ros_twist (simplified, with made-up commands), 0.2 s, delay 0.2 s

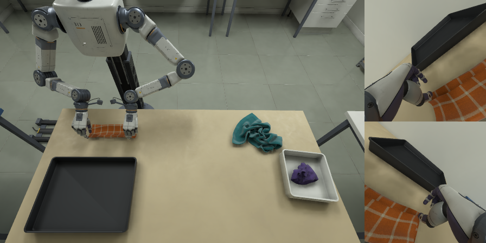R 489 -78 52, 21 0 -98, 98 -4 21, 15, tips 15 26 124, 15 68 125, 7 44 72, -10 41 65, -21 39 59. L 492 162 54, 20 -1 -98, -98 4 -20, 15, tips 15 -26 124, 15 -68 125, 7 -44 72, -10 -40 66, -21 -39 59. Base. Camera 1000 444 992, -54 1 -84, 0 100 2

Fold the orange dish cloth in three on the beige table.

right_twist: {linear: {x: -0.147, y: 0.018, z: 0.012}, angular: {x: 0.00, y: 0.32, z: 0.08}}
right_gripper: {position: 0.023}
right_thumb: {thumb_x: 0.000, thumb_y: -0.007, thumb_z: 0.000}
right_index: {index_x: 0.001, index_y: 0.005, index_z: -0.001}
right_middle: {middle_x: 0.000, middle_y: 0.000, middle_z: 0.000}
right_ring: {ring_x: 0.000, ring_y: 0.000, ring_z: 0.000}
right_little: {little_x: 0.000, little_y: 0.000, little_z: 0.000}
left_twist: {linear: {x: -0.146, y: 0.001, z: 0.013}, angular: {x: 0.03, y: 0.30, z: 0.07}}
left_gripper: {position: 0.023}
left_thumb: {thumb_x: -0.001, thumb_y: 0.007, thumb_z: 0.000}
left_index: {index_x: 0.000, index_y: -0.008, index_z: 0.001}
left_middle: {middle_x: 0.000, middle_y: 0.000, middle_z: 0.000}
left_ring: {ring_x: 0.000, ring_y: 0.000, ring_z: 0.000}
left_little: {little_x: 0.000, little_y: 0.000, little_z: 0.000}
cmd_vel: {linear: {x: 0.000, y: 0.000}, angular: {z: 0.00}}
